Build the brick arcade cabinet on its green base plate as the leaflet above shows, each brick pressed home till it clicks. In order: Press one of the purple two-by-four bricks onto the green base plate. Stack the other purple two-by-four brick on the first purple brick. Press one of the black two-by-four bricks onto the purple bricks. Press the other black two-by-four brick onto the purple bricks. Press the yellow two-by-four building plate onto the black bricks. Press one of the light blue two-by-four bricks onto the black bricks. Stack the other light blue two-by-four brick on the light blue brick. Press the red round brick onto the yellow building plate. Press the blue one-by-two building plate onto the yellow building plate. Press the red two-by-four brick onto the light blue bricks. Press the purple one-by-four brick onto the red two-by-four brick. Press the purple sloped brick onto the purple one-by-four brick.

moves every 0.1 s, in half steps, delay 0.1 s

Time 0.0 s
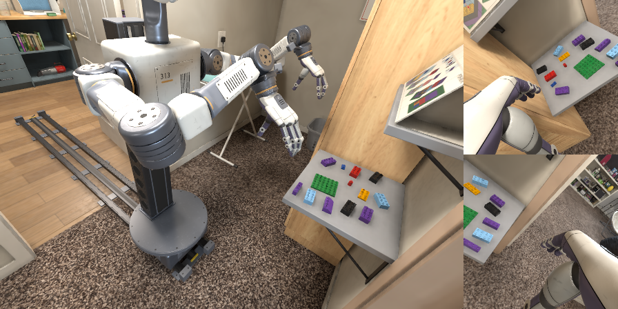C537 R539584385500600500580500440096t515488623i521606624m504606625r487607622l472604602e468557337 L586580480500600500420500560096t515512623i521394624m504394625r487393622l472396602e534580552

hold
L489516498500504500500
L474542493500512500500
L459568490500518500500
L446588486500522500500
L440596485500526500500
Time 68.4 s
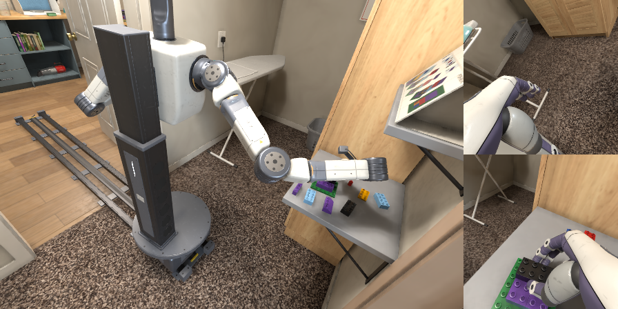C537 R611641416465591524549496587026t517526624i525567625m507567625r490543556l478542551e538603378 L413655559500600500405500468096t515512623i521394624m504394625r487393622l472396602e339625493

R500500498t500496500i500504500m500504500
R500490498t499490500i500510500m500510500r500499502l500499501e498490492
R500474498t499478499i499522499m500523499r500500504l500500503
R502460491497502497500t499474500i499526500m499527500r500499504l500499503
R504452483497504495500t499481500m499519500r500497504l501498506
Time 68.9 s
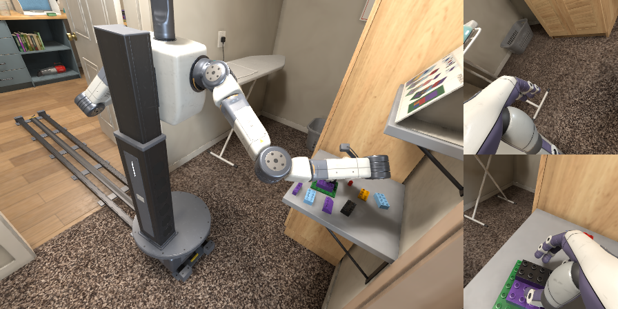C537 R611638415466591524550496587060t516510624i524584626m507584625r490542559l478541553e538601376 L413655559500600500405500468096t515512623i521394624m504394625r487393622l472396602e339625493

R508452470494506491500t499491500i500508500m499508500r500498504
R511458455489510486500r500498504l500500503
R514470442486514483500r500500502l500500502
R517486435484514481500r500500502
R519502435481514479500
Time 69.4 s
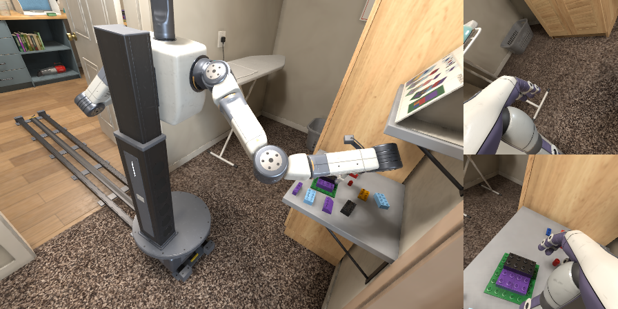C537 R614627404479596518557498582087t515496624i524597626m506598625r490540564l478540559e535598372 L413655559500600500405500468096t515512623i521394624m504394625r487393622l472396602e339625493

R519514437481514479500r500500502
R518526439484514481500
R515534444484514483500
R511540455485510487500
R510540469490508492500e485506497
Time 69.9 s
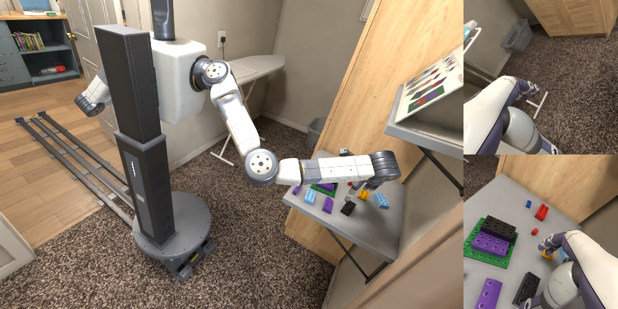C537 R620633387497600504567499574087t515496624i524597626m506598625r490540566l478539559e529599369 L413655559500600500405500468096t515512623i521394624m504394625r487393622l472396602e339625493

R506540482495504495500
R504534489
R501520496
hold
hold
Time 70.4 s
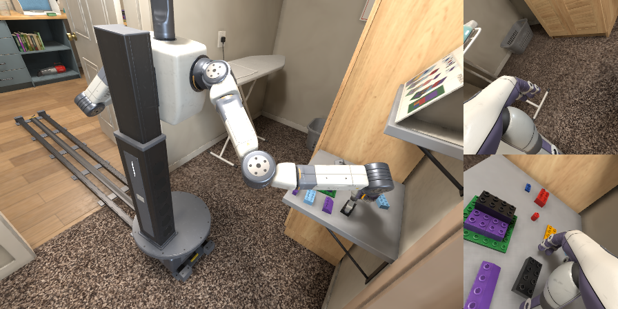C537 R621641383500600500568500573087t515496624i524597626m506598625r490540566l478539559e527601370 L413655559500600500405500468096t515512623i521394624m504394625r487393622l472396602e339625493

hold
R500512500t500506500i500496500m500495500
R500524500
R500528500t500505500i500496500m500495500
R500522500t500505500i500496500m500495500
R500516500t500505500i500496500m500495500
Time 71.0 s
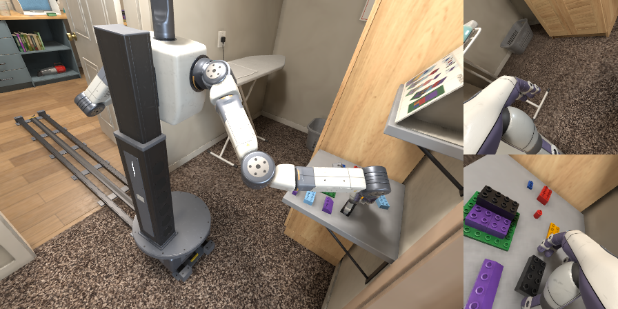C537 R621645383500600500568500573077t515501624i524593626m506593625r490540566l478539559e526603370 L413655559500600500405500468096t515512623i521394624m504394625r487393622l472396602e339625493

R500508500t500505500i500496500m500495500
R500504500t500505500i500496500m500495500
Rt500505500i500496500m500495500
Rt500505500i500496500m500495500
Rt500499500i500496500m501500500
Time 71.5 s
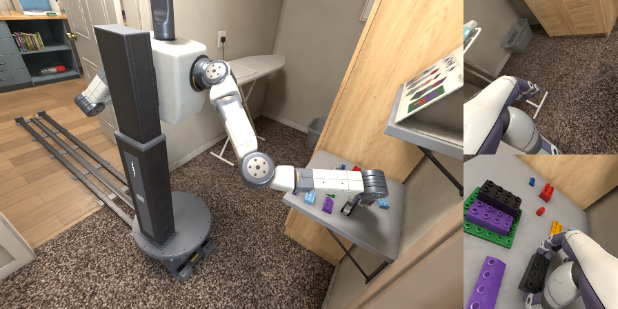C537 R621647383500600500568500573063t515508624i524587626m506585625r490540566l478539559e526604371 L413655559500600500405500468096t515512623i521394624m504394625r487393622l472396602e339625493

Ri500496500m500501500
Rt500507500i499498500m500497500l501500500
Rt501525497i499491499m500489498r500501498l501500498
Rt503540492i498484498m500481496r500500497
R500496500500504500500t503542489i499480497m499479495l501500497
